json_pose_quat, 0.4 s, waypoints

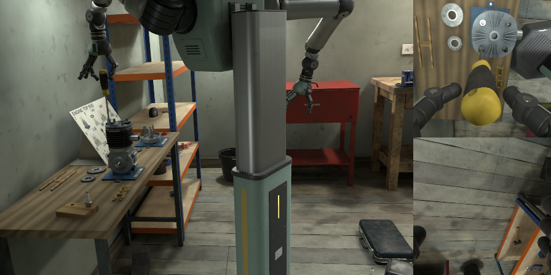R 94 -634 202, 26 5 -96, 62 76 21, 117, tips 0 -68 145, 23 67 147, 0 67 147, -23 67 147. L 560 123 439, 0 -1 -100, -84 -54 0, 42, tips 0 31 145, 23 -88 140, 0 -29 147, -23 -91 139. Base. Camera -784 1033 596, 64 -72 -27, -76 -65 -5
{"right": {"position": [0.094, -0.634, 0.202], "rotation": [0.117, 0.340, 0.931, 0.070], "gripper": 0.117, "thumb": [0.000, -0.068, 0.145], "index": [0.023, 0.067, 0.147], "middle": [0.000, 0.067, 0.147], "ring": [-0.023, 0.067, 0.147]}, "left": {"position": [0.560, 0.123, 0.439], "rotation": [0.003, 0.877, -0.481, 0.003], "gripper": 0.042, "thumb": [0.000, 0.031, 0.145], "index": [0.023, -0.088, 0.140], "middle": [0.000, -0.029, 0.147], "ring": [-0.023, -0.091, 0.139]}, "base": [0.000, 0.000, 0.000]}

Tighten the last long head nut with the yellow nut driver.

{"right": {"gripper": 0.118, "thumb": [0.000, -0.069, 0.145], "index": [0.023, 0.066, 0.147], "ring": [-0.023, 0.066, 0.147]}, "left": {"position": [0.560, 0.124, 0.439], "rotation": [0.001, 0.992, -0.127, 0.003], "gripper": 0.045, "thumb": [0.000, 0.032, 0.145], "index": [0.023, -0.103, 0.129], "middle": [0.000, -0.031, 0.147], "ring": [-0.023, -0.097, 0.134]}}
